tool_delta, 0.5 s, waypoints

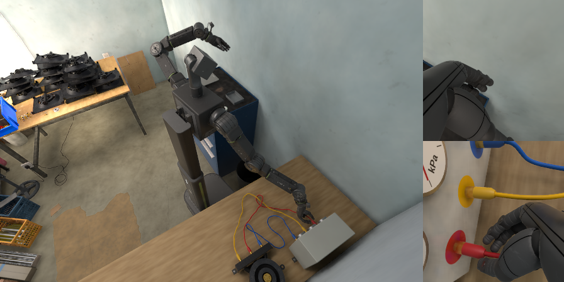R 480 1240 389, 77 50 -38, -62 70 -34, 16, tips 13 25 104, 20 54 106, 6 52 106, -8 35 53, -18 34 48. L 42 625 1289, 66 54 -53, -39 -36 -85, 81, tips 13 10 103, 18 -89 104, 3 -89 105, -11 -90 102, -24 -88 86. Base. Camera 1296, -6 77 64, 100 8 0

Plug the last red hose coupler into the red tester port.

R506472457486500489519t500491500i500509500m500511500r500499503l500499503 L500501500500500500500 B500500500
